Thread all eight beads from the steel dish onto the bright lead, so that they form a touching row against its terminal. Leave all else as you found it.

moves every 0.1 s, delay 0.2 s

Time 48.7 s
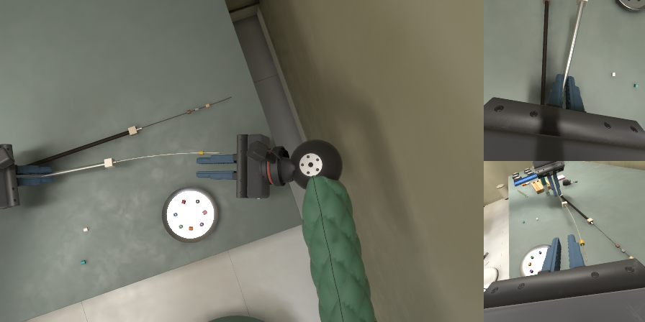C586 R480707257409541501501500600014e555672133 L406719255548587508517500402007e341636135

R483518470499501468500
R485521472499501468500
R487523475500500468500
R490523479500500468500
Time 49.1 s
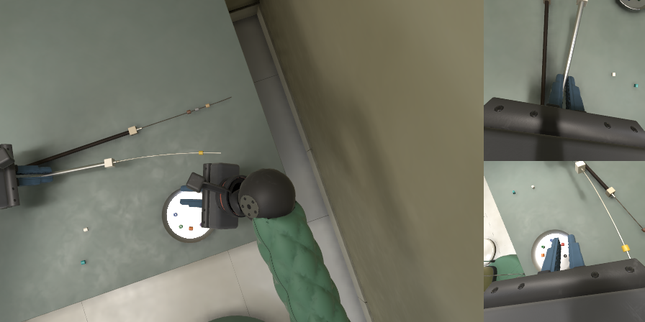C586 R472716243441581501503501600014e559675127 L406719256548587508517500402007e342636135

R493520483499501468500e484488524
R495515488499501468500e480484529
R498509493499501470500e476482531
R499503496500501481500
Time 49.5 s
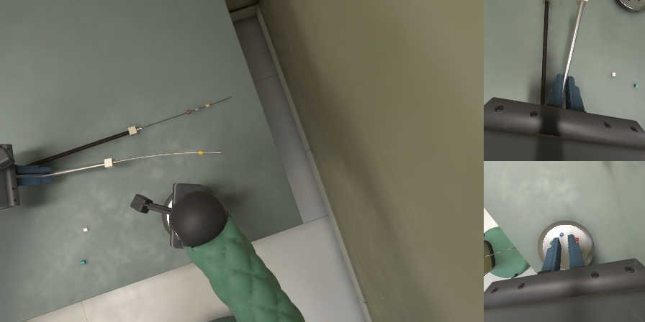C586 R469724236477597501504500600014e556673131 L406719255548587508517500402007e342636135

R501499498500500492500
R502498498
L501497498
hold
